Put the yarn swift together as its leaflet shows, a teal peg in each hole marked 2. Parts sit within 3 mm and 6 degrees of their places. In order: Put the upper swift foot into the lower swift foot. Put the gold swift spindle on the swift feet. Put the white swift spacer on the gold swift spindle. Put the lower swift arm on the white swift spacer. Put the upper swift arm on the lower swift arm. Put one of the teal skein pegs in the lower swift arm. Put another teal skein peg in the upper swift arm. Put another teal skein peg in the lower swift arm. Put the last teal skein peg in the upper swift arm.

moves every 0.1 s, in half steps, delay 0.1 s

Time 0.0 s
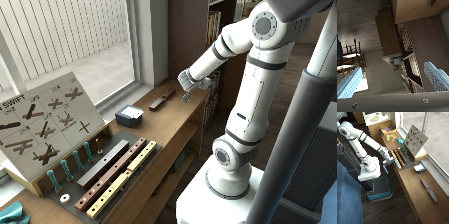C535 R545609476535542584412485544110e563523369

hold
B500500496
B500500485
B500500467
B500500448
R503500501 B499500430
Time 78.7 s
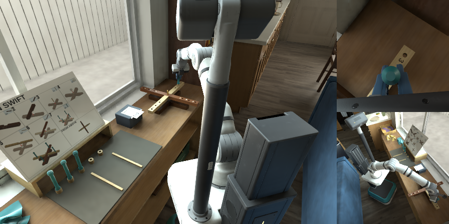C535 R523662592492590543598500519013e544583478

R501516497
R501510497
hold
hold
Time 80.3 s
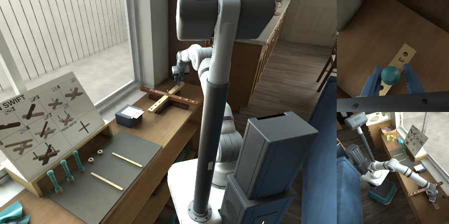C535 R523665591492590543598500519038e544584479

R501476491
R504450478
R498426454500496500500
R486422435500492500500
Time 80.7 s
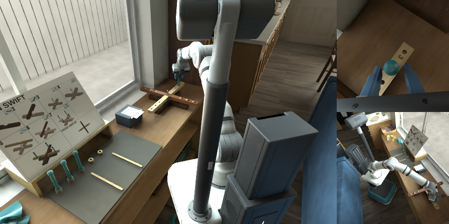C535 R524658588492590543598500519038e545580476

R465448413500486500500
R447482397500480500500
R437498390498476501500
R436500388498476501500
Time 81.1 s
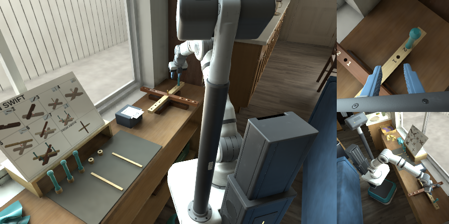C535 R515650569486589542595500531038e545565461

R435500386500476500500
R433500387499476498500
R433498387497476499500
R434500389498476501500
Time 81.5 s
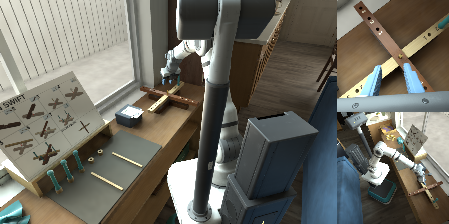C535 R501650545480590540588499547038e542555446

R436500388499476503500
R436500388498476501500
R436498388500476500500
R433500387500476500500
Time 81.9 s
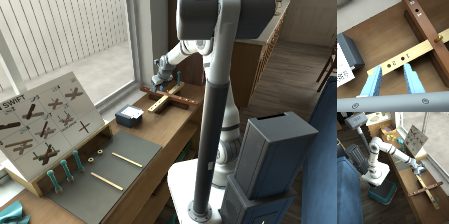C535 R487650521473590535579500562038e542549432

R433500387498476501500
R433500387498474501500
R436498388498474501500
R435498386498476501500
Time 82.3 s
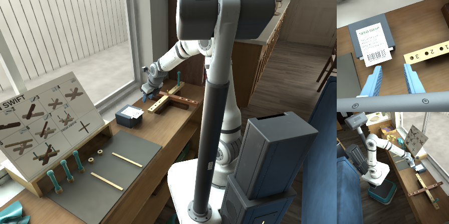C535 R473650496467590530566499575038e542545421

R433500387498476501500
R433500387500476500500
R433498387501476502500
R435498386499474503500
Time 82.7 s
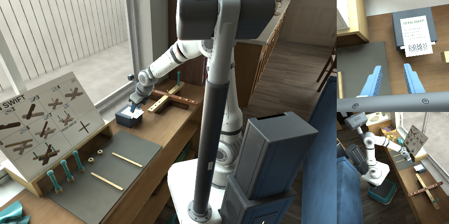C535 R459650472463590524552499585038e542544412

R433500387498474501500
R433502387498476501500
R432506387498476501500
R428512390498476501500
